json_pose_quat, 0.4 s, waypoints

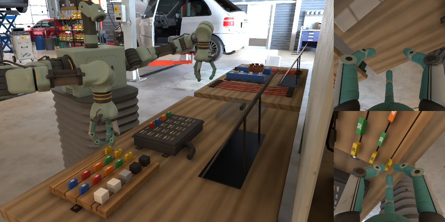R 427 -213 930, 0 0 -100, -97 -24 0, 23, tips 0 -20 147, 17 10 146, -16 10 146. L 360 441 1041, 0 0 -100, 24 -97 0, 71, tips 0 43 146, 37 -22 146, -37 -22 146. Base. Camera 1135 -645 1334, -65 68 -34, 72 69 -1
{"right": {"position": [0.427, -0.213, 0.930], "rotation": [0.001, 0.788, -0.616, 0.002], "gripper": 0.023, "thumb": [0.000, -0.020, 0.147], "index": [0.017, 0.010, 0.146], "middle": [-0.016, 0.010, 0.146]}, "left": {"position": [0.360, 0.441, 1.041], "rotation": [0.000, 0.992, 0.123, 0.000], "gripper": 0.071, "thumb": [0.000, 0.043, 0.146], "index": [0.037, -0.022, 0.146], "middle": [-0.037, -0.022, 0.146]}, "base": [0.000, 0.000, 0.000]}

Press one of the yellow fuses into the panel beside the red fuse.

{"right": {"position": [0.428, -0.213, 0.905], "gripper": 0.016, "thumb": [0.000, -0.016, 0.147], "index": [0.014, 0.008, 0.146], "middle": [-0.013, 0.008, 0.146]}, "left": {"index": [0.038, -0.022, 0.146], "middle": [-0.038, -0.022, 0.146]}}
